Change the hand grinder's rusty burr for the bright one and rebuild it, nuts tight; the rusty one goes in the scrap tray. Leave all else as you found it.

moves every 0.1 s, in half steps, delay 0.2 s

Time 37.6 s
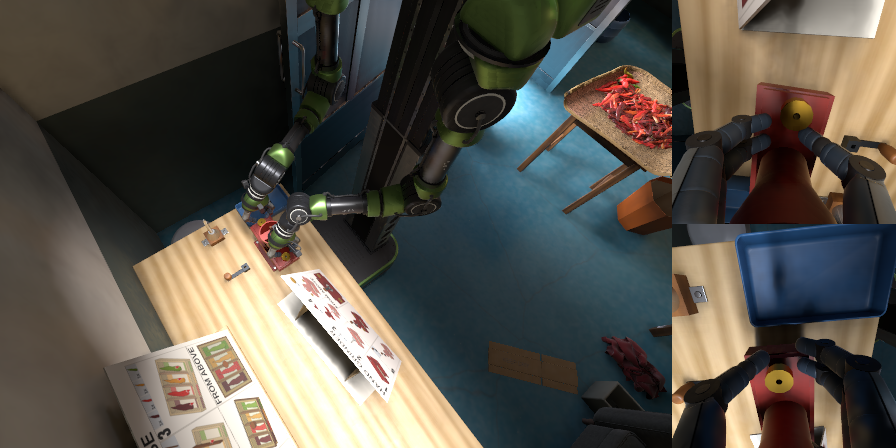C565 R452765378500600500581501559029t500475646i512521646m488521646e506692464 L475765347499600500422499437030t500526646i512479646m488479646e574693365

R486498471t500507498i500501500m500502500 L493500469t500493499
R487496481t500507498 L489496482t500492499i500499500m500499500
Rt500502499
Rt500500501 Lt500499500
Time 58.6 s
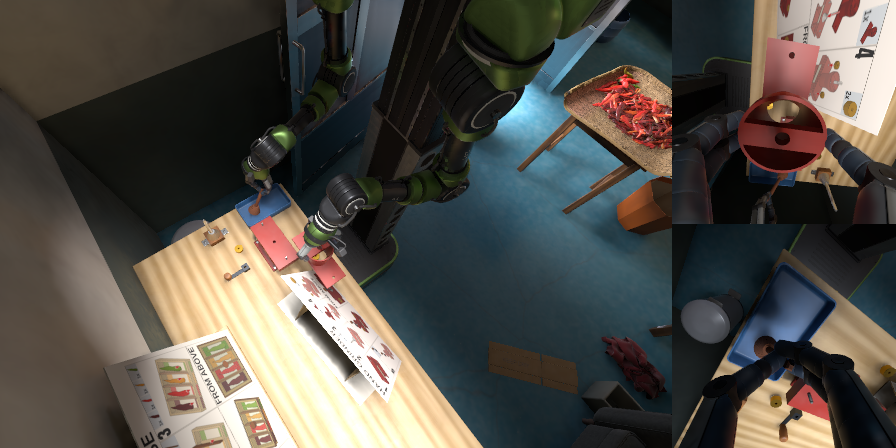C565 R453760405506600493596492474000t500493644i512499644m488508647e515690474 L502715331500600500422500437073t500545645i512455647m488455647e589689374

R532546526
R527550521m500481490
R520552517
R515554511
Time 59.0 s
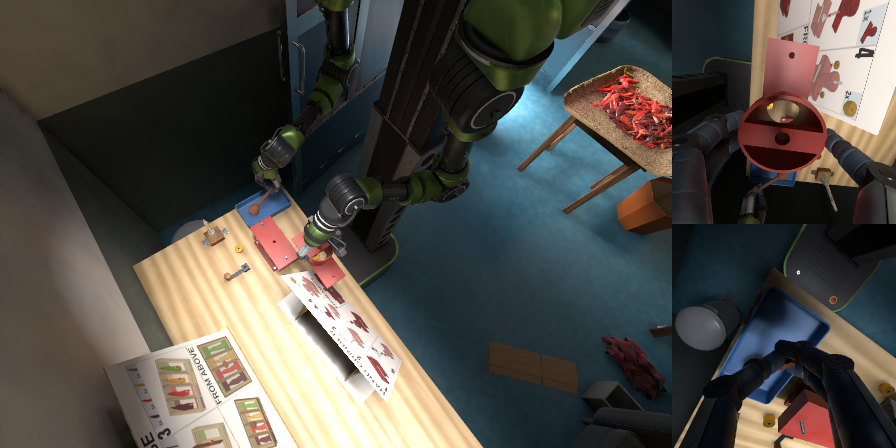C565 R458767409506600493596492474000t500494644i512500644m488508647e517688479 L502715331500600500422500437073t500545645i512455647m488455647e589689374

R508552507
R503552503
R500548500
R496542499
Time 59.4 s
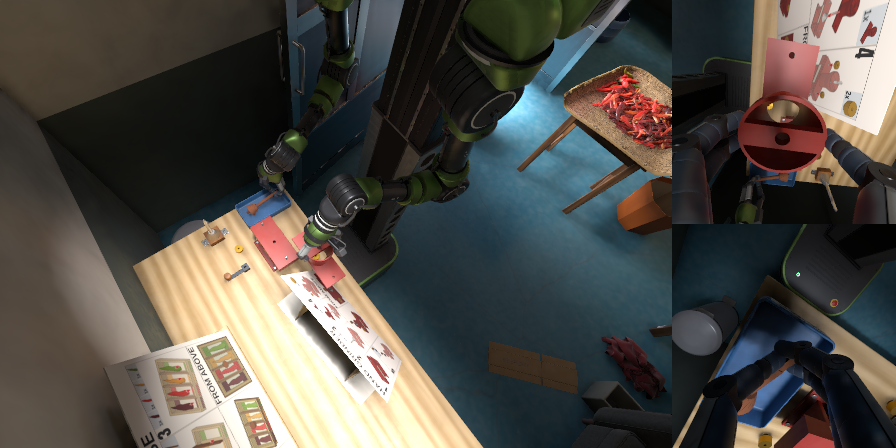C565 R460776410506600493596492474000t500494644i512499644m488508647e516689478 L502715331500600500422500437073t500545645i512455647m488455647e589689374

R497534497
R497526497
R498520499
R498518499t500509496i500494497m500485493
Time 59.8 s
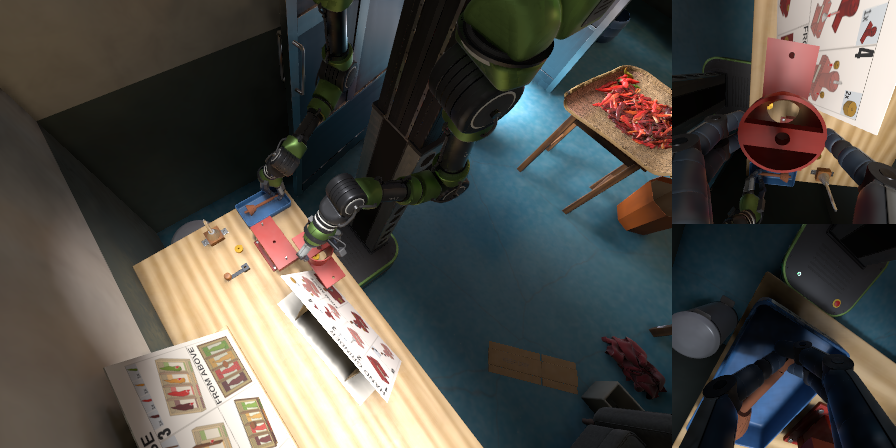C565 R460782410506600493596492474000t500494644i512499644m488508647e515690476 L502715331500600500422500437073t500545645i512455647m488455647e589689374

Rt500503499i500498499m500495498
Rt500499500i500501500m500501500
Rt500498500i500502500m500502500
Rt500497500i500503500m500502500
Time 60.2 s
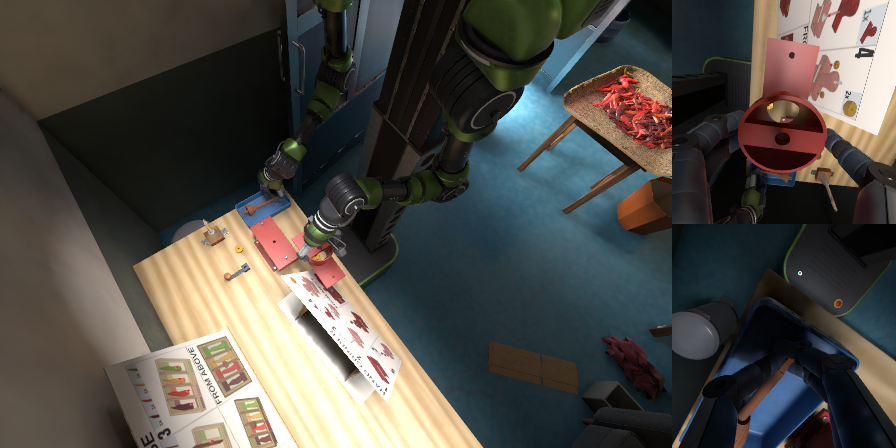C565 R459785410506600493596492474000t500493644i512500644m488510647e514690475 L502715331500600500422500437073t500545645i512455647m488455647e589689374

Rt500496500i500504500m500503499
Rt500491501i500514502m500508499
Ri500517502m500508499
Rt500494501i500514502m500505500
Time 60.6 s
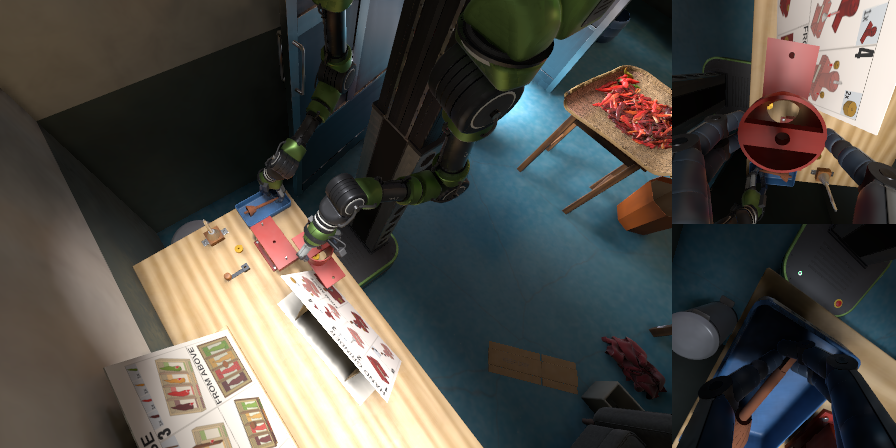C565 R459785410506600493596492474006t500487645i512505645m488514647e514690475 L501715331500600500422500437073t500545645i512455647m488455647e589689374

Rm500501500
Ri500502501
Rt500499500m500499500
Ri500501501
hold
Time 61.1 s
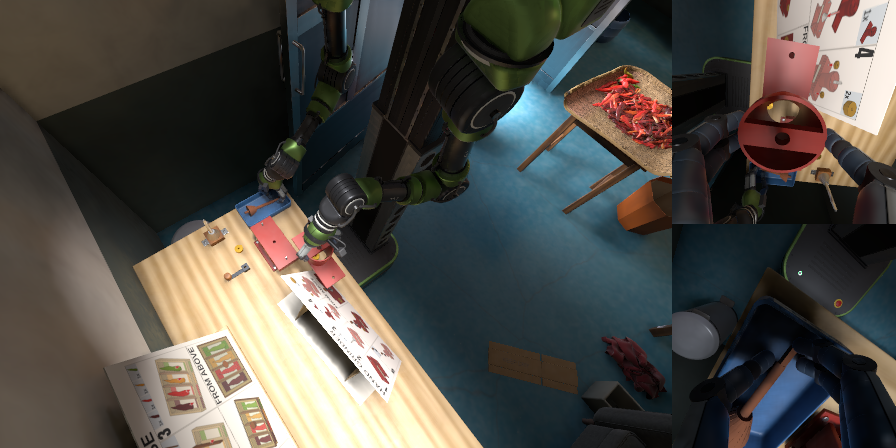C565 R459785410506600493596492474020t500481645i512518646m488518647e514690475 L501715331500600500422500437073t500545645i512455647m488455647e589689374

Ri500501500
hold
hold
Ri500502500
hold
R502500501
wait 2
R502484501
R502464501
R498442499
R492430493i500499500
R476424482i500499500
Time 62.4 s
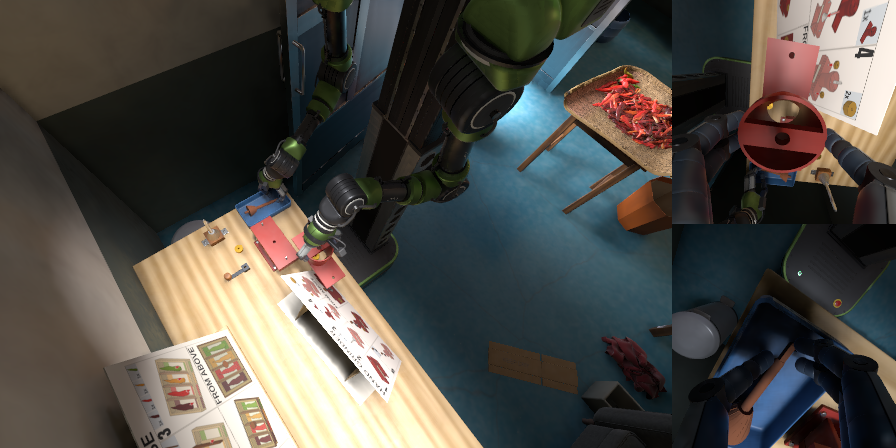C565 R459780410506600493596492474021t500481645i512519647m488518647e515689476 L501715331500600500422500437073t500545645i512455647m488455647e589689374

R457424468
R436424451
R421426438
R410426431
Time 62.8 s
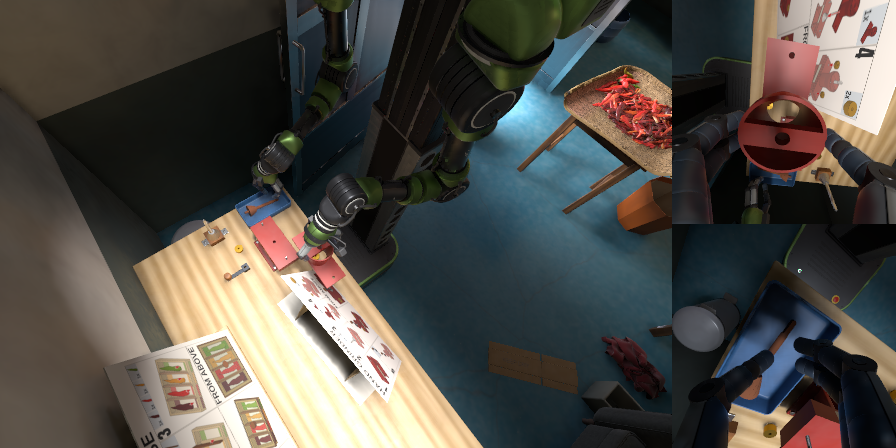C565 R453768405506600493596492474020t500481645i512518647m488518647e515690473 L502715331500600499422500437073t500545645i512455647m488455647e589689374

R407424428
R405424429500498500500
R405424429
R403430426
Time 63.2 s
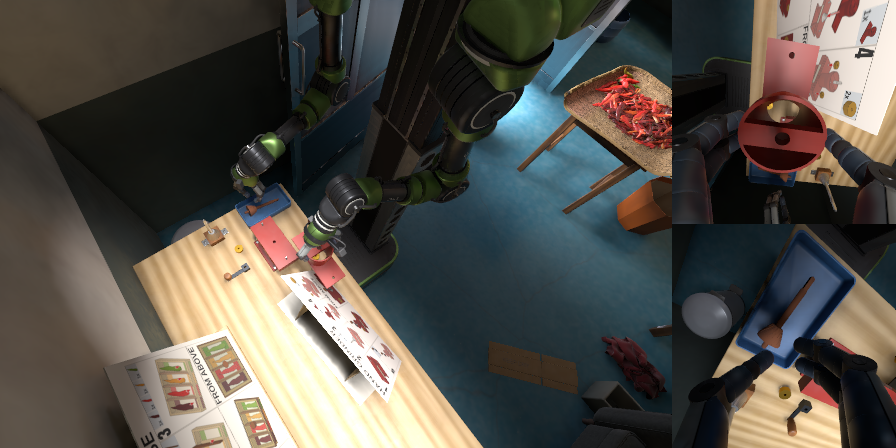C565 R438756394507600493596492474020t500481645i512518647m488518647e506693460 L501715331500600500422500437073t500545645i512455647m488455647e590689374

R403436426
R402454424
R402470424
R410486431
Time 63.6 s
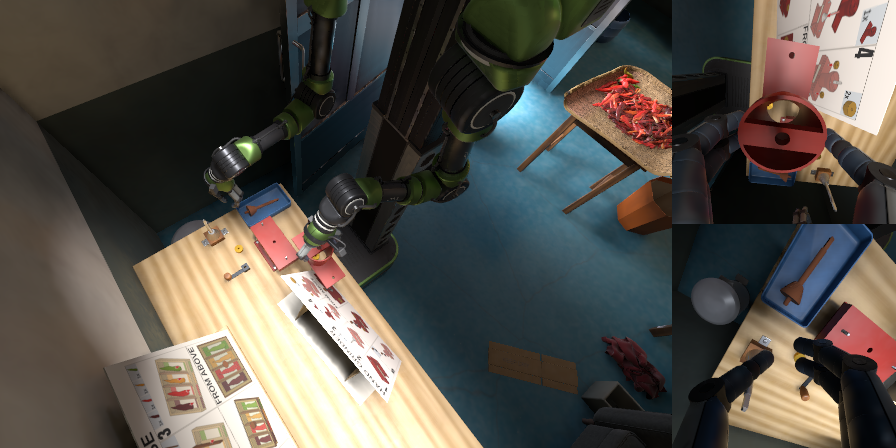C565 R422746382507600493596492474020t500481645i512518647m488518647e494692446 L501715331500600500422500437073t500545645i512455647m488455647e590689374

R422496441
R443508460
R466516475
R485514489
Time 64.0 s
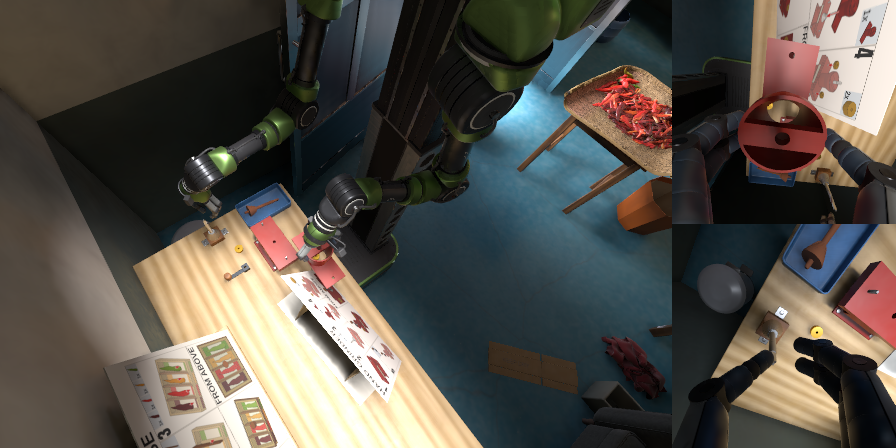C565 R409745372507600493596491474020t500481645i512518647m488518647e482689434 L501715331500600500422500437073t500545645i512455647m488455647e590689374

R495508496
hold
hold
hold
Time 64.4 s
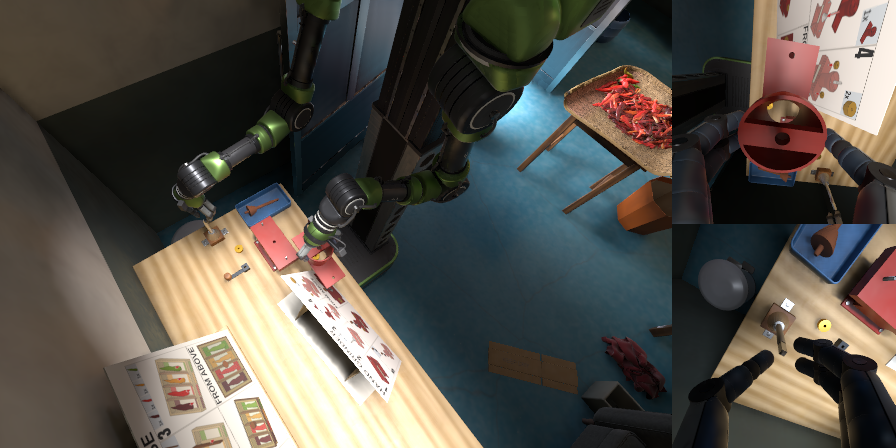C565 R407747370507600493596492474020t500481645i512518647m488518647e480688432 L502715331500600500422500437073t500545645i512455647m488455647e590689375

R501510502
R499520502499498502500
R501528502
R501530502
R501530502
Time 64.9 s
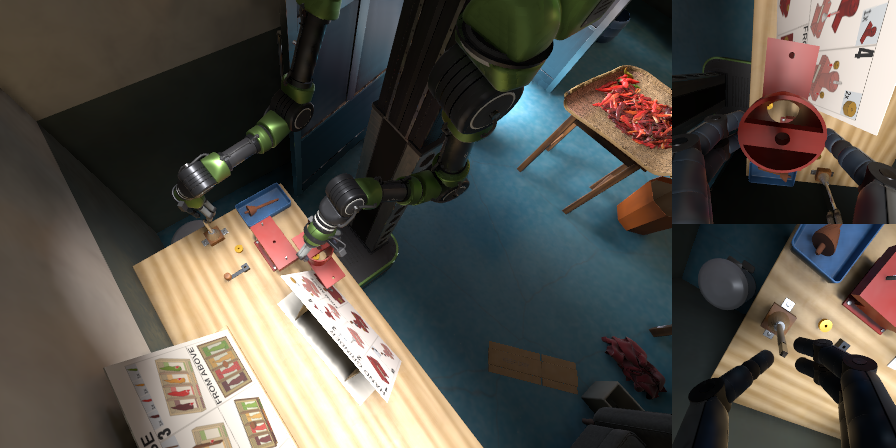C565 R406749370506600493596492475020t500481645i512518647m488518647e480688432 L501715331500600500422500437073t500545645i512455647m488455647e590689374

R501526502
hold
R502508501
hold
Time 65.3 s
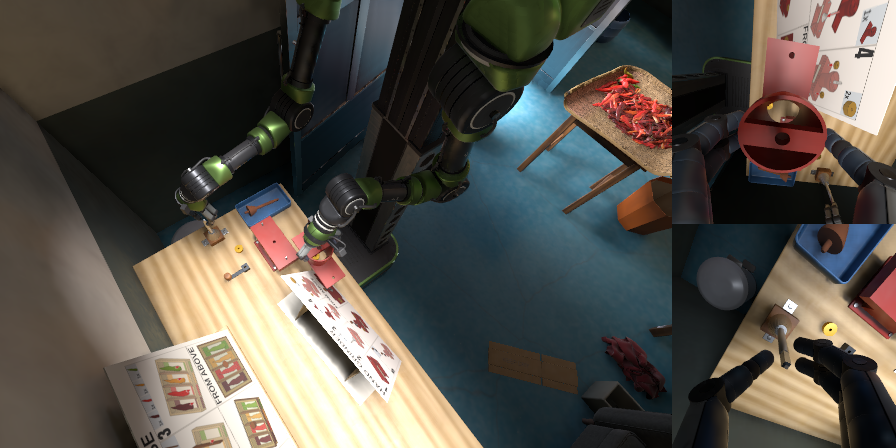C565 R406754370506600493597492475020t500481645i512518647m488518647e480688432 L501715331500600500422500437073t500545645i512455647m488455647e590689374

Rt500504500i500496500m500496500
Rt500505500i500495500m500495500
Rt500505500i500495500m500495500
Rt500505500i500495500m500495500
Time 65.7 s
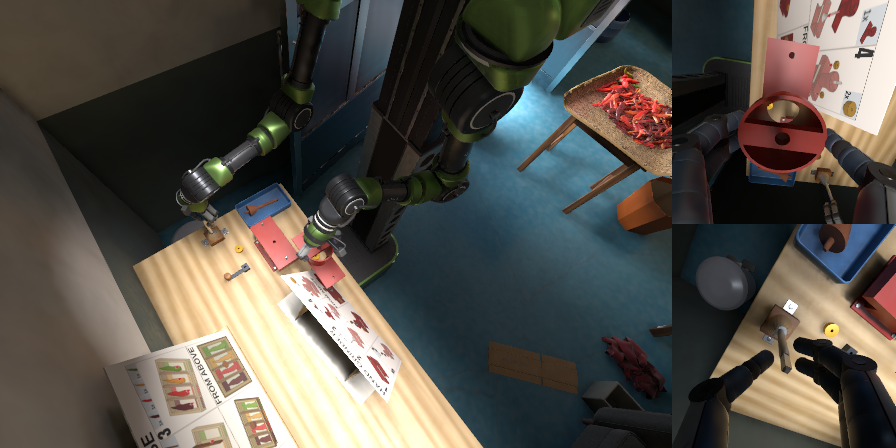C565 R406755370506600493597492475017t500483645i512516647m488517647e480688432 L501715331500600500422500437073t500545645i512455647m488455647e590689374

Rt500505500i500495500m500495500
R501498502t500505500i500495500m500495500
Rt500505500i500495500m500495500
Rt500503500i500495500m500499500
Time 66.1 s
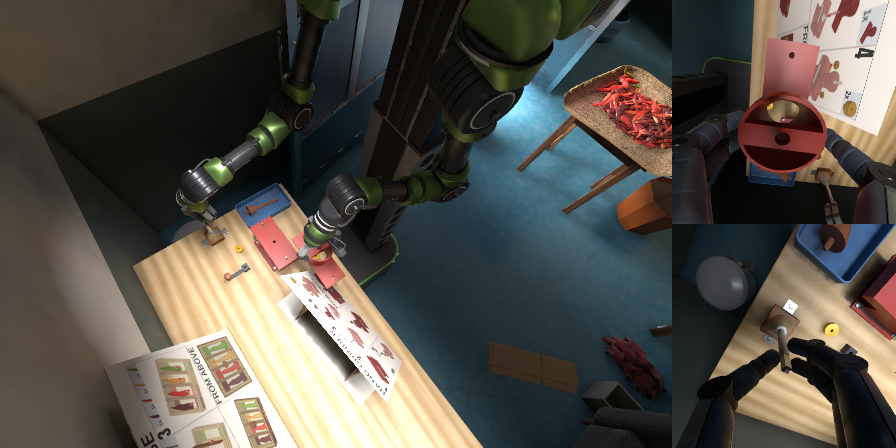C565 R406755370506600493597492475004t500489646i512511647m488511647e480688432 L501715331500600500422500437073t500545645i512455647m488455647e590689374

Rt500503498i500498499m500496498
Rt500510495i500494497m500491496
Rt500516491i500490494m500485493
Rt500517491i500489494m500484492
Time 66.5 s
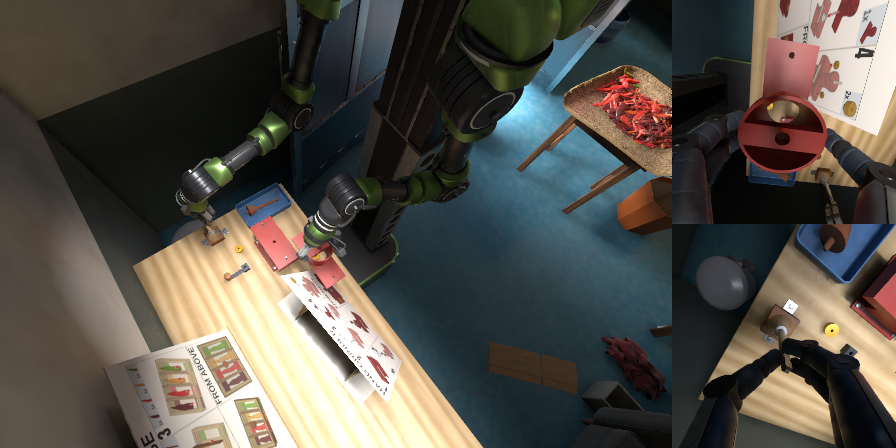C565 R406755370506600493597492475000t500492645i512506646m488510647e480688432 L501715331500600500422500437073t500545645i512455647m488455647e590689374

Rm500483492
hold
Rt500514493i500493497
hold
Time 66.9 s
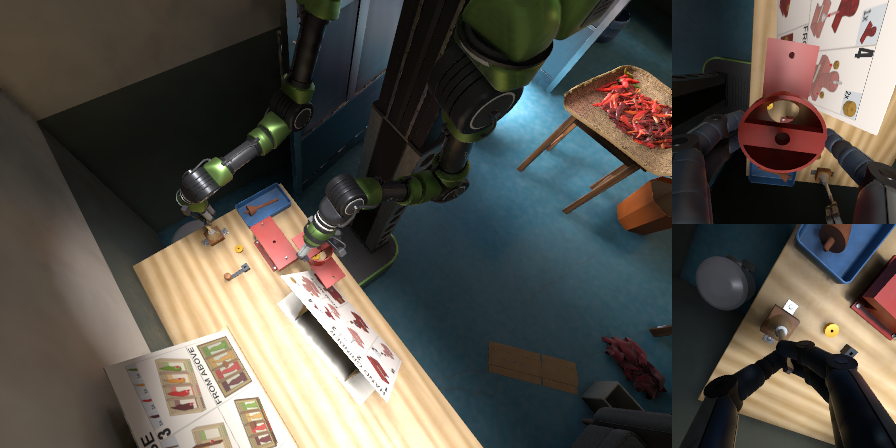C565 R406755370506600493597492475000t500494644i512501644m488509647e480688432 L501715331500600500422500437073t500545645i512455647m488455647e590689374

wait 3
R499496502
R499494502
hold
hold
R502496501
hold
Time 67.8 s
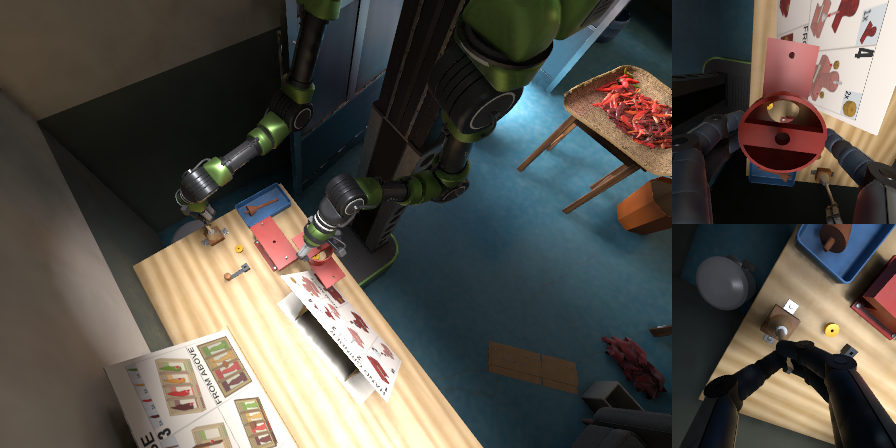C565 R406755370506600493597492475000t500494644i512501644m488509647e480688432 L501715331500600500422500437073t500545645i512455647m488455647e590689374

hold
R501484502
R501468502
R504454501m500482491
R510446501
R523444499
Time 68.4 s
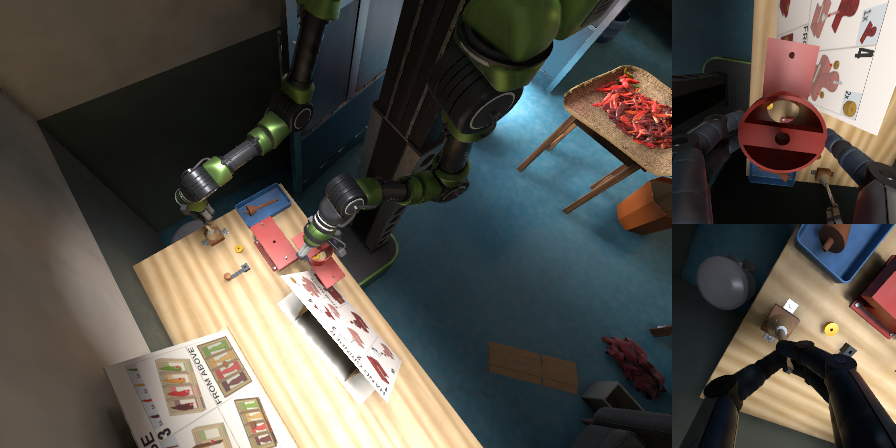C565 R406752370506600493597492475000t500494644i512501644m488509647e480688432 L501715331500600500422500437073t500545645i512455647m488455647e590689374

R537446495
R555448492
R568448489
R581446487
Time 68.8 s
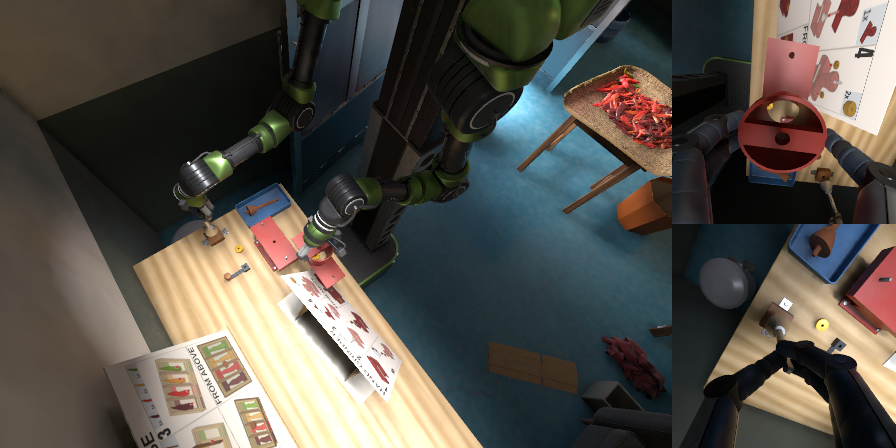C565 R410744369506600493597493475000t500494644i512501644m488509647e483689433 L501715331500600500422500437073t500545645i512455647m488455647e590689374

R592450486
R596456486
R598466486
R596476486t500513494
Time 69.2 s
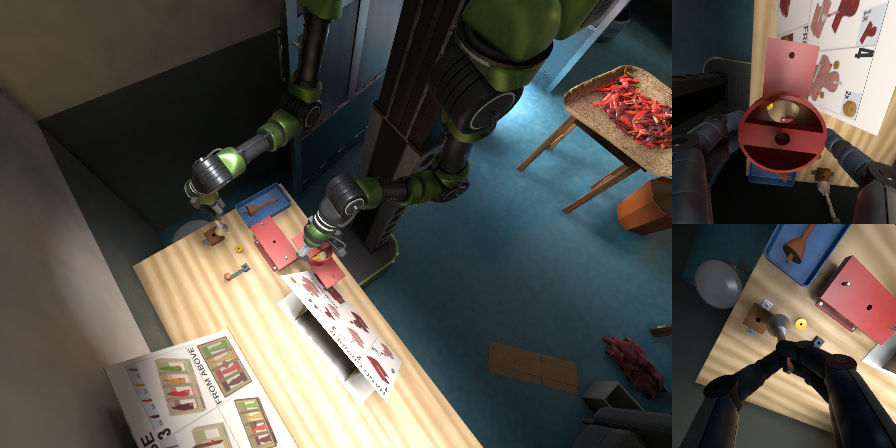C565 R422736367505600493597493475000t500494644i512501644m488509647e489691436 L501715331500600500422500437073t500545645i512455647m488455647e590689374

R596486486
R596492486501500498500
R597496484
R596498486
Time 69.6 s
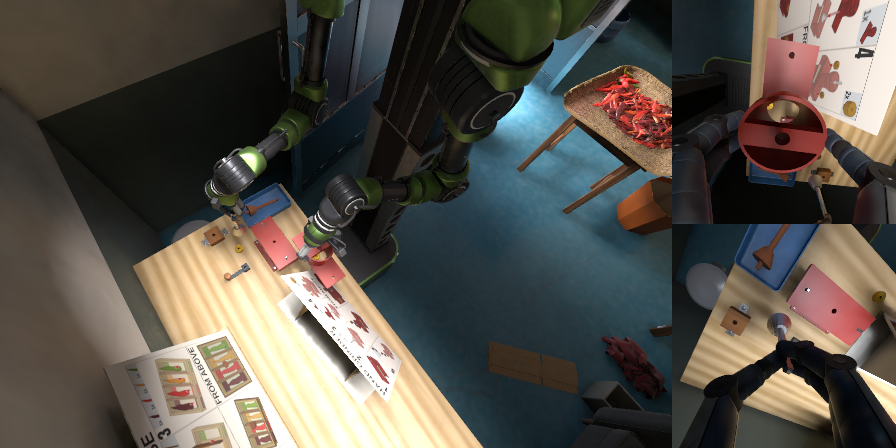C565 R438732364505600493597493475000t500494644i512501644m488509647e493692439 L501715331500600500422500437073t500545645i512455647m488455647e590689374

R592498486
R583498488
R572498489
R559502491
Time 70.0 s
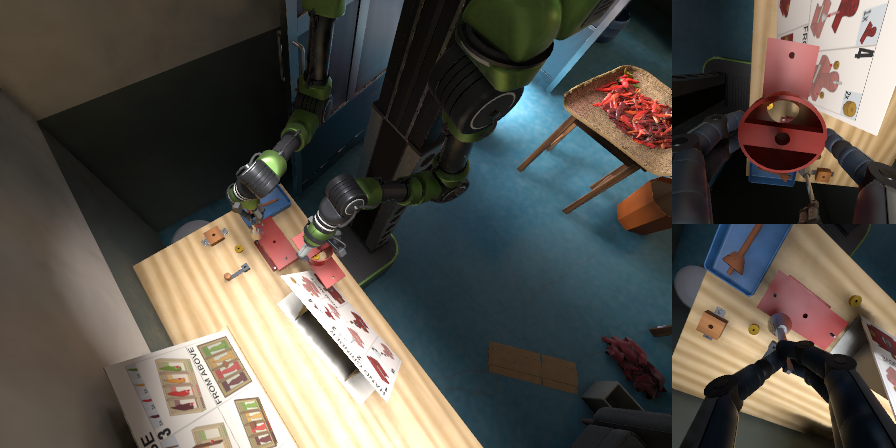C565 R453732361506600493597493475000t500494644i512501644m488509647e497692441 L502715331500600500422500437073t500545645i512455647m488455647e590689374

R545506495
R530512499
R519516500m500481490
R508512500499500498500
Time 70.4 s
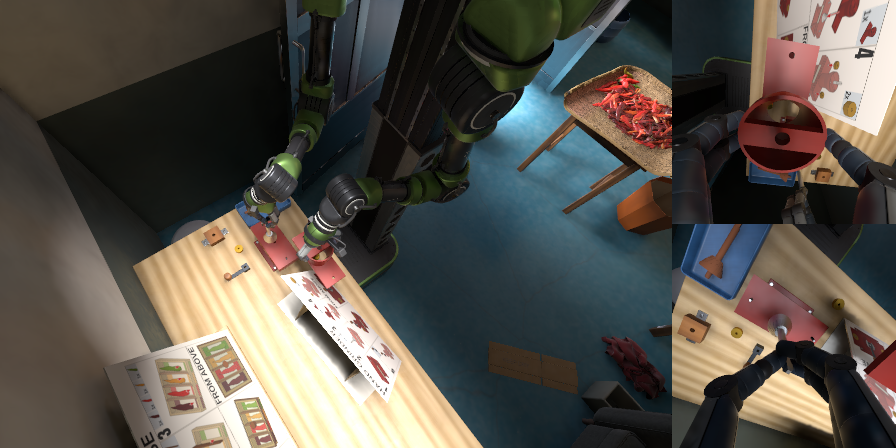C565 R462733359506600493597493475000t500494644i512501644m488509647e498692441 L502715331500600500422500437073t500545645i512455647m488455647e590689374

hold
hold
hold
hold
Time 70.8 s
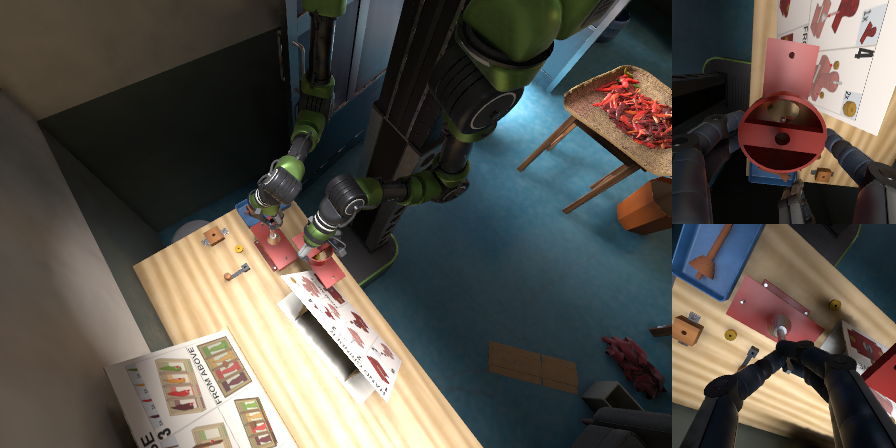C565 R464735359507599493596492475000t500494644i512501644m488509646e498692441 L501715331500600500422500437073t500545645i512455647m488455647e590689374

hold
hold
R501500504
hold
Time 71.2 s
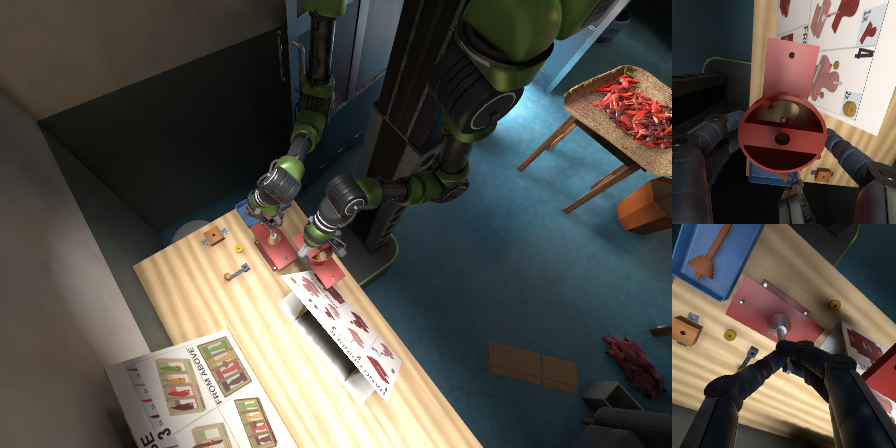C565 R464735359507599493596491475000t500494644i512501644m488509646e498692442 L502715331500600500422500437073t500545645i512455647m488455647e590689374

hold
hold
hold
hold
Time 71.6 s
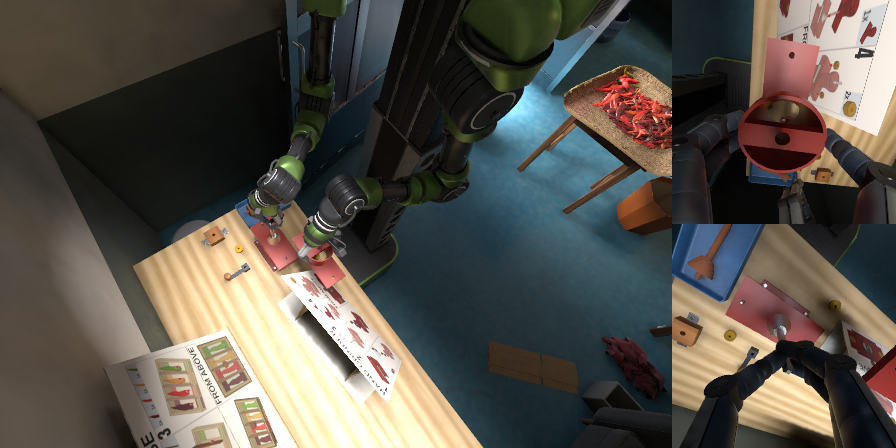C565 R464736359507599493596491475000t500494644i512501644m488509646e498692442 L502715331500600500422500437073t500545645i512455647m488455647e590689374

R502500501
R502502501
R502504499
R502506499
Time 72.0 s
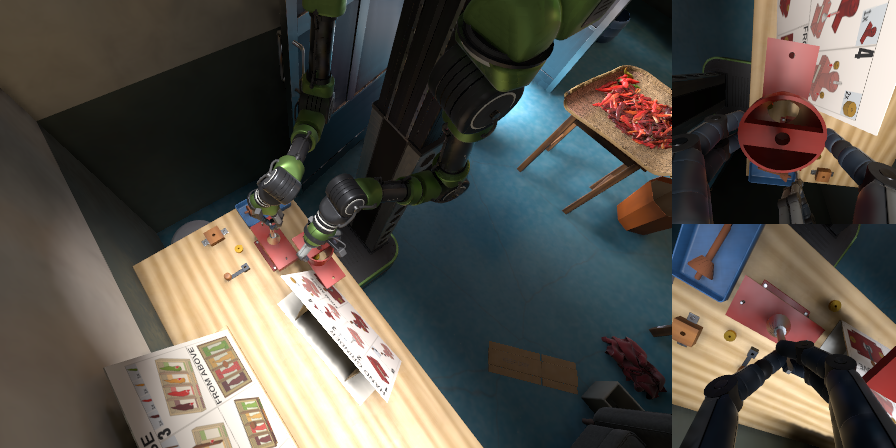C565 R464736359507599493596491475000t500494644i512501644m488509646e498692442 L502715331500600500422500437073t500545645i512455647m488455647e590689374

R502506501
R501506502
R501508502
R501510502
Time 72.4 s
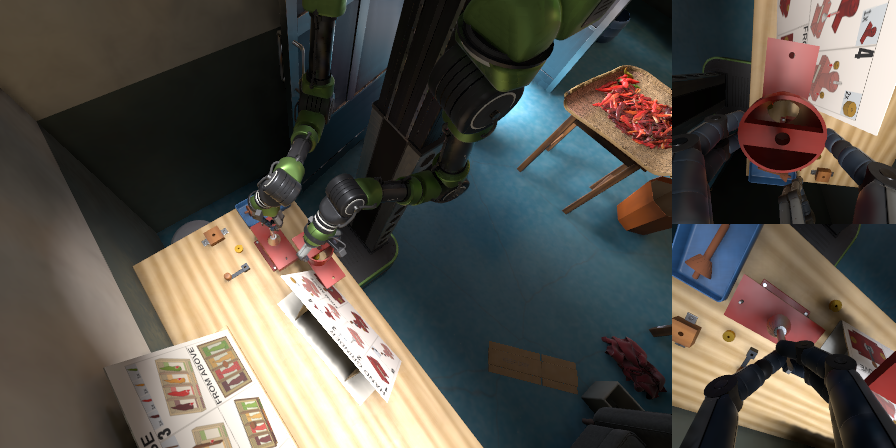C565 R464737359507599493596491475000t500494644i512501644m488509646e498692442 L501715331500600500422500437073t500545645i512455647m488455647e590689374

R499512504
R498512506
R498510506
R500508506
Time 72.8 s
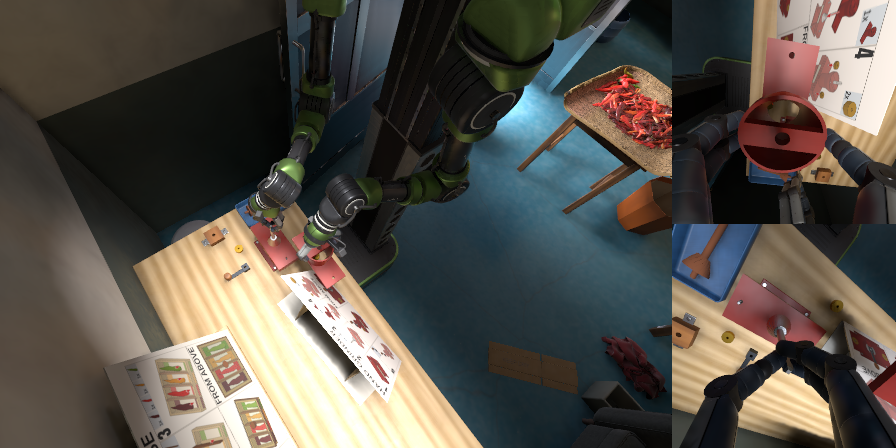C565 R464739359507599493596491475000t500494644i512501644m488509646e498692442 L502715331500600500422500437073t500545645i512455647m488455647e590689374

R501506504
R501508504t500508496i500495498m500487494
Rt500502499i500499499m500497499
Rt500499500i500501500m500501500
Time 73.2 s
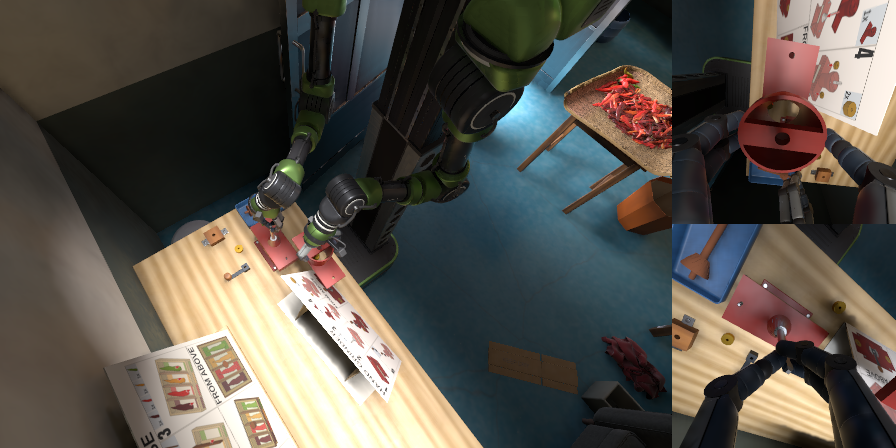C565 R464741359507599493596491475000t500494644i512501644m488509646e498692443 L501715331500600500422500437073t500545645i512455647m488455647e590689374

R501498502t500498500i500503500m500502500
Rt500497500i500504500m500503500
Rt500495500i500507501m500505500
Rt500487501i500515502m500512500
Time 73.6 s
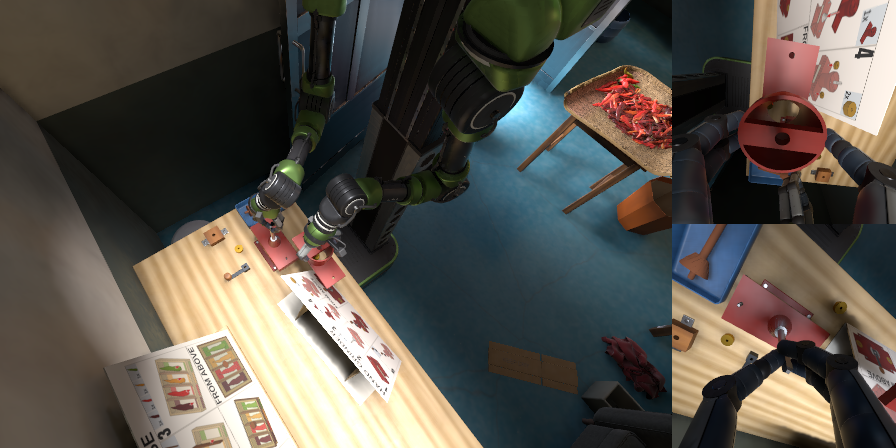C565 R464742360507599492596491475000t500492645i512503644m488511647e498692443 L502715331500600500422500437073t500545645i512455647m488455647e590689374

Ri500514502m500509500
Ri500511502m500505500
hold
hold
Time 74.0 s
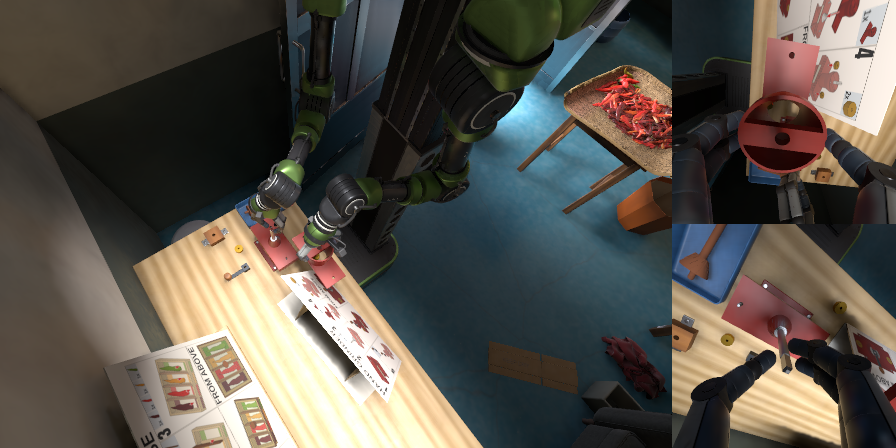C565 R464742360507599492596491475022t500480645i512517646m488521647e498692443 L502715331500600500422500437073t500545645i512455647m488455647e590689374

hold
R501480502i500501500
R499464502t500496500i500504500m500503500
R492450506t500492500i500509500m500508500
R478450512
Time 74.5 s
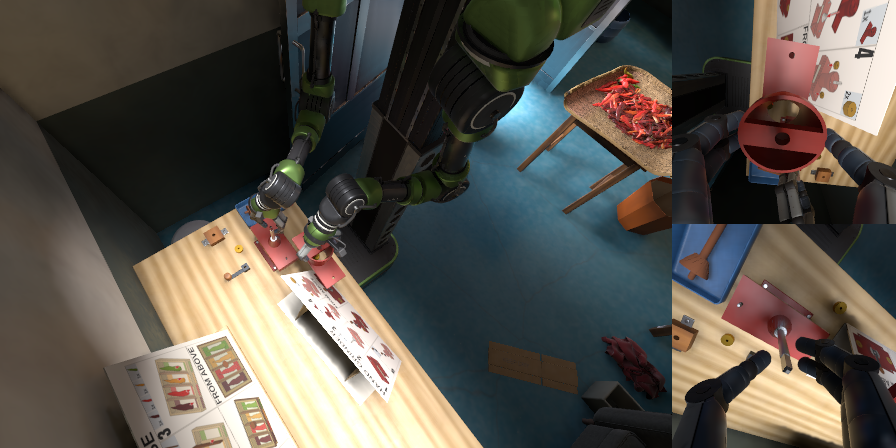C565 R464741360507599493596491475026t500478646i512520647m488521647e498692443 L502715331500600500422500437073t500545645i512455647m488455647e590689374

R451466525
R424486535 L499496504
R401504545 L488496513
R387512547501498502500 L472496523
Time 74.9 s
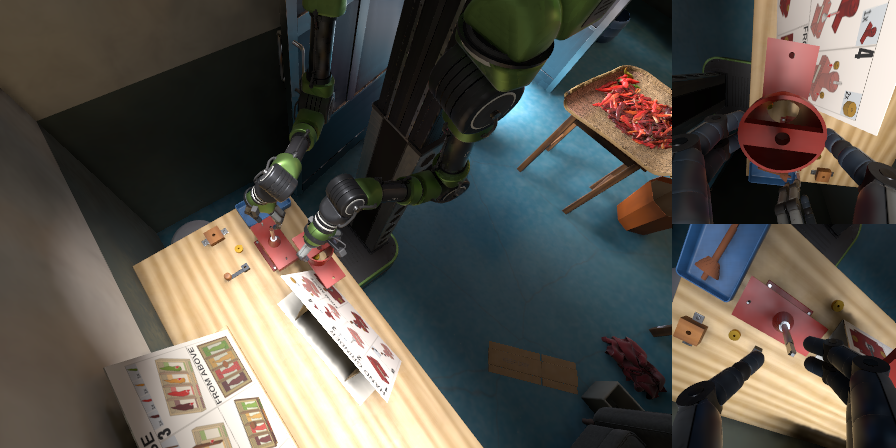C565 R459734361507599492596491475041t500470646i512529647m488529647e497692443 L502715331500600500422500437073t500545645i512455647m488455647e590689374

R395518541501488502500 L451496537
R409520531501476504500 L433496548
R429522520502460507500 L417494560
R441524513501446509500 L406494567
